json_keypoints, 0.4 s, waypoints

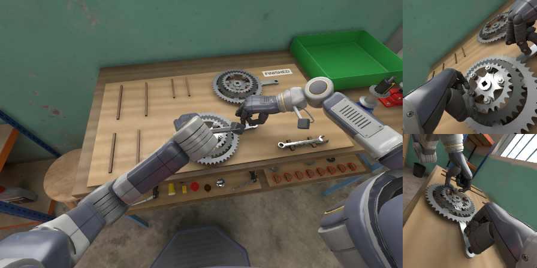R 457 -205 31, 5 34 -94, 37 87 34, 0, tips 21 44 81, 19 38 120, 6 44 74, -10 40 66, -23 39 60. L 424 -38 36, 7 0 -100, -100 -5 -7, 11, tips 18 -29 106, 18 -65 108, 6 -44 74, -10 -40 66, -21 -39 59. Base. Camera 101 -11 536, 55 -8 -83, -15 -99 0
{"right": {"points": [452.1, -246.7, 143.2, 453.8, -214.0, 27.3, 461.2, -196.7, 34.0], "thumb": [21.0, 43.8, 80.6], "index": [19.1, 38.4, 119.5], "middle": [6.2, 43.7, 74.3], "ring": [-10.4, 40.2, 66.5], "little": [-22.6, 39.0, 60.1]}, "left": {"points": [415.0, -38.1, 155.7, 408.8, -39.0, 34.9, 439.3, -37.5, 37.2], "thumb": [17.6, -28.6, 106.3], "index": [17.6, -64.8, 108.0], "middle": [6.5, -43.6, 74.0], "ring": [-9.9, -39.9, 66.1], "little": [-21.1, -39.3, 59.4]}, "base": [0.0, 0.0, 0.000]}

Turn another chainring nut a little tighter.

{"right": {"points": [451.9, -245.7, 133.7, 453.5, -214.5, 17.4, 461.2, -197.2, 23.8], "thumb": [21.0, 43.9, 80.7], "index": [18.1, 42.7, 121.8], "middle": [6.2, 43.7, 74.7], "ring": [-10.4, 39.9, 66.5], "little": [-22.3, 39.0, 60.4]}, "left": {"points": [417.1, -38.5, 153.7, 414.1, -39.1, 33.1, 437.9, -38.0, 34.9], "thumb": [17.6, -32.1, 106.3], "index": [17.6, -61.4, 108.0], "middle": [6.5, -43.7, 74.2], "ring": [-9.9, -40.9, 66.1], "little": [-21.4, -39.2, 58.9]}, "base": [0.1, 0.1, 0.001]}
